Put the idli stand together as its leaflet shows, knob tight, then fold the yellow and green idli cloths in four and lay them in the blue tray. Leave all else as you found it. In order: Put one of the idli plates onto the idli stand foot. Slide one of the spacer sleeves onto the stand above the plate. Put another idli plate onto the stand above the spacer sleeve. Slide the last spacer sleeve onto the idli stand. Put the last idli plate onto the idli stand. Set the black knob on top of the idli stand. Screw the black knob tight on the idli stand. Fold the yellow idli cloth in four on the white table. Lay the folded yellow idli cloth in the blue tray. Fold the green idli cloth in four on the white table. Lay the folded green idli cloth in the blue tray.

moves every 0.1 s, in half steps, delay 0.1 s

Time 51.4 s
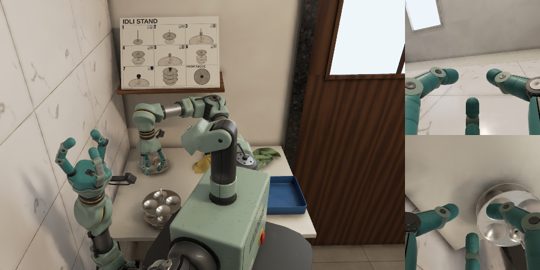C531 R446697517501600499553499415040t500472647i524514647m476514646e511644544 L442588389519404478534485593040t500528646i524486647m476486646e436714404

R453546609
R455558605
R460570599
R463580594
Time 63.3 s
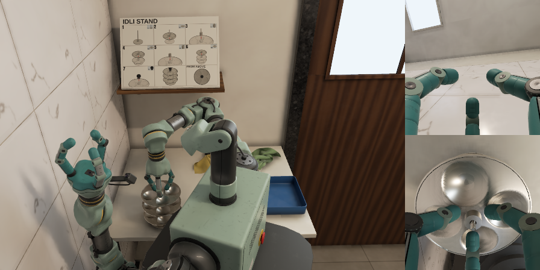C531 R459703490500600500590500456034t500475646i522512647m478513647e505646543 L442588389519404478534485593040t500528646i524486647m476486646e436714404

R541446560500482500500t500494500
R560470592500474500500
R571490609500468500500
R574502617500466500500
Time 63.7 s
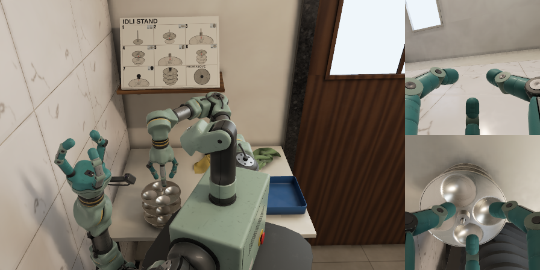C531 R463694498500600500593500464047t500468647i527516647m473516647e516642544 L442588389519404478534485593040t500528646i524486647m476486646e436714404

R573508618502466499500
R570514618502466499500
R566524619502464499500
R560538618503464500500
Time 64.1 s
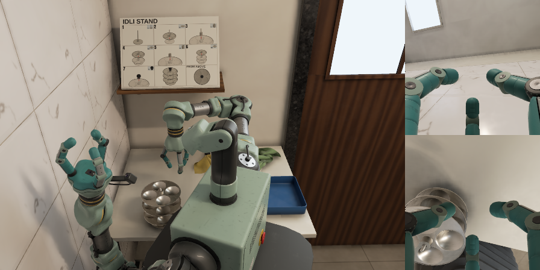C531 R475695518500600499598500482048t500468646i528516647m472516647e539647546 L442588389519404478534485593040t500528646i524486647m476486646e435714404

R554552617503462500500
R546566613503464500500
R540576608502464499500
R532584604502464499500
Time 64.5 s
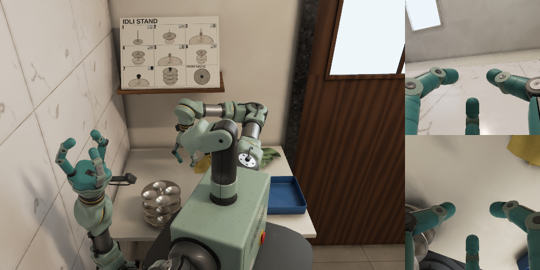C531 R484703538500600499600501502048t500468646i528516647m472516647e554654543 L442588389519404478534485593040t500528646i524486647m476486646e435714403

R528586602503464500500
R523580609503464500500
R518568615501464502500
R506548624501464502500
